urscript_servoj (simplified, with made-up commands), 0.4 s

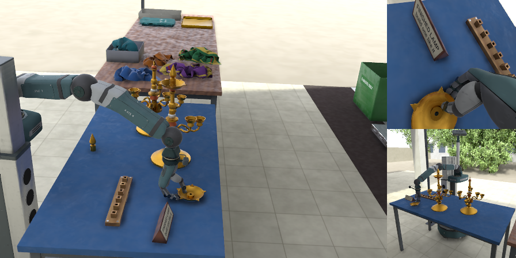R joints 98 74 46 60 150, -30 -693 24, 23 -56 -80, -30 74 -60, 20, tips 15 29 124, 21 64 126, 4 64 125. Torso joints 582. Base. Camera -1385 -850 931, 90 8 -42, 11 -99 4
servoj([1.7056, 1.2902, 0.8024, 1.0527, 2.6237])
rq_move(201)
set_thumb([0.015, 0.029, 0.124])
set_index([0.021, 0.064, 0.126])
set_middle([0.004, 0.064, 0.125])
set_torso([0.582])
set_base([0.000, 0.000, 0.0000])

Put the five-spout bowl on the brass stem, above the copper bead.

servoj([1.7036, 1.3007, 0.7856, 1.0575, 2.6258])
rq_move(217)
set_thumb([0.015, 0.034, 0.124])
set_index([0.021, 0.058, 0.126])
set_middle([0.004, 0.059, 0.126])
set_base([0.000, 0.000, 0.0003])
